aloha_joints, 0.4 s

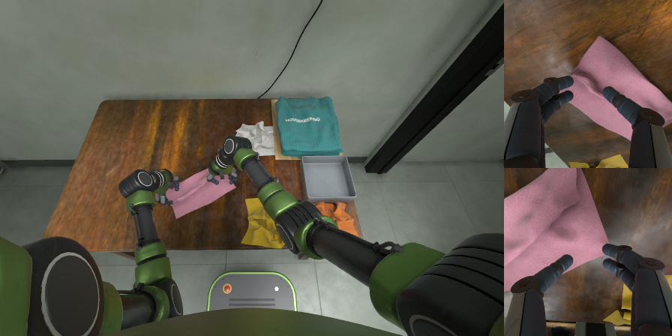R joints -30 26 58 39 -74 100, 532 119 55, 0 0 -100, 21 -98 0, 41, tips 0 -30 145, 12 28 147, -12 28 147. L joints 22 -6 101 30 -68 128, 466 321 63, 0 1 -100, 90 -43 0, 40, tips 0 29 145, 12 -28 146, -12 -28 146. Torso joints 680. Base. Head 0 60. Camera 100 2 919, 50 0 -87, 0 -100 0
[0.381, -0.098, 1.758, 0.527, -1.195, 2.233, 0.32, 0.000, 0.029, 0.145, 0.012, -0.028, 0.146, -0.012, -0.028, 0.146, -0.526, 0.462, 1.004, 0.689, -1.287, 1.746, 0.32, 0.000, -0.030, 0.145, 0.012, 0.028, 0.147, -0.012, 0.028, 0.147, 0.680, 0.000, 0.000, 0.000, -0.001, 1.049]

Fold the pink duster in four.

[0.414, -0.116, 1.784, 0.646, -1.396, 1.943, 0.33, 0.000, 0.030, 0.145, 0.012, -0.028, 0.146, -0.012, -0.028, 0.146, -0.519, 0.488, 0.965, 0.702, -1.400, 1.587, 0.32, 0.000, -0.029, 0.145, 0.012, 0.028, 0.147, -0.012, 0.028, 0.147, 0.680, 0.000, 0.000, 0.000, 0.002, 1.049]
